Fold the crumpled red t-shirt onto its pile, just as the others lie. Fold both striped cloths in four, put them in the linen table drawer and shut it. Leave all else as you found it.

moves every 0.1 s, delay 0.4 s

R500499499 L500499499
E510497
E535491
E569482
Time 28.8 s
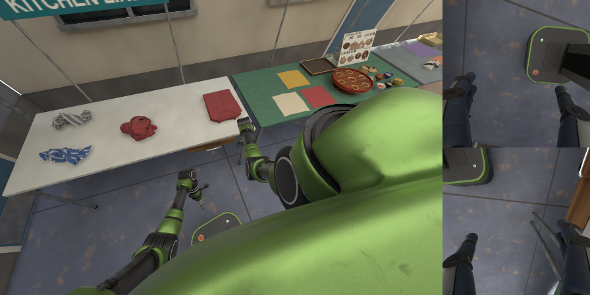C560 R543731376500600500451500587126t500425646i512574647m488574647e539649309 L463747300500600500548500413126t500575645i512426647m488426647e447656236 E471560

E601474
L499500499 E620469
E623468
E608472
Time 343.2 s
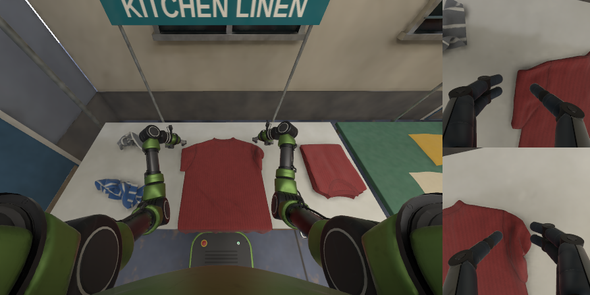C556 R563688389503593537600500491045t500468645i512531646m488530646e562650282 L432687383497593537600500510045t500531645i512469646m488469646e436652278 E500555

R501507497496499500500 L504507499496501500500
R501515496492498500500 L507515499492502500500
R502522495489497500500 L511522499489503500500
R502530493485496501500 L514530499485504499500
R502535491483495501500 L517535498483505499500
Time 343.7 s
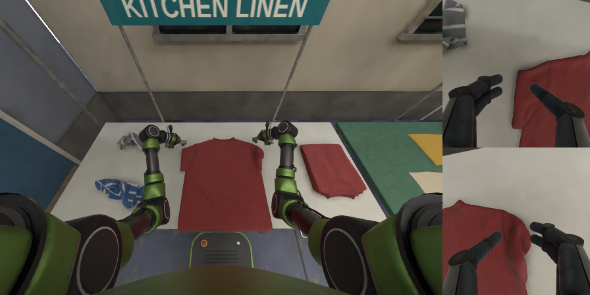C556 R563688389503593537600500492045t500468645i512531646m488530646e562650283 L432688383497593537600500509045t500531645i512469646m488469646e435652278 E500555

R502535491483495501500 L516535498483505499500
R502533492485496500500 L514533498485504499500
R501528493489497500500 L510528498489503499500
R501523495493498500500 L507523498493502500500
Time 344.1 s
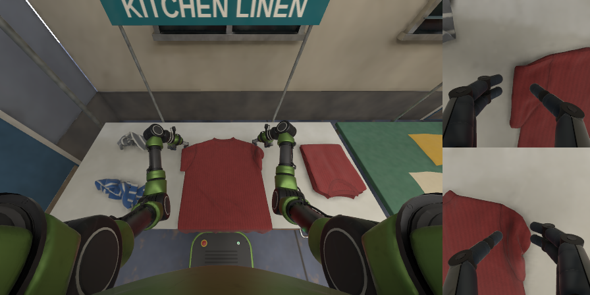C556 R563694388502596527600500495045t500468645i512531646m488530646e563648287 L435694383498596527600501506045t500531645i512469646m488469646e436650283 E500555

R500518496 L504518498496501500500
R500514497 L502514499
R500510498 L500510499
R500506499 L500507499
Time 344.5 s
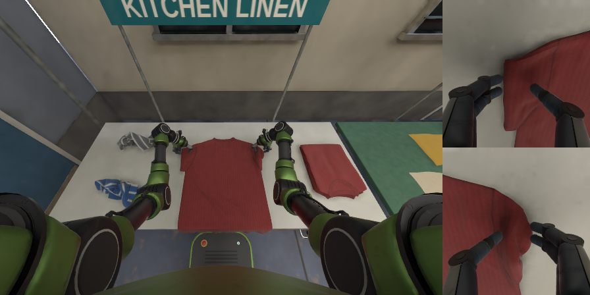C556 R564705385500599510600500500045t500468645i512531646m488530646e564644294 L439705382500599510600500502045t500531645i512469646m488469646e436646291 E500555

hold
Rm500500501
R500502500 Lt500501501
hold
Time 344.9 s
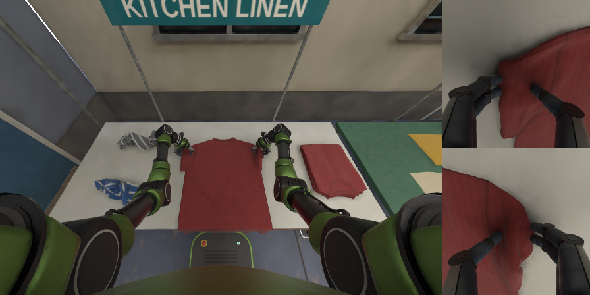C556 R564711384500600507600500501045t500468645i512531646m488530646e565642296 L440710382500600507600500501045t500531645i512469646m488470646e436644293 E500555

Rm500501501
Lt500502501
Rt500504500i500496500m500497501 Lt500497500i500504500m500504500
R498502499t500505500i500495500m500496501 L501503498t500495500i500505500m500505500
R497502499t500505500i500495500 L502503498m500505500
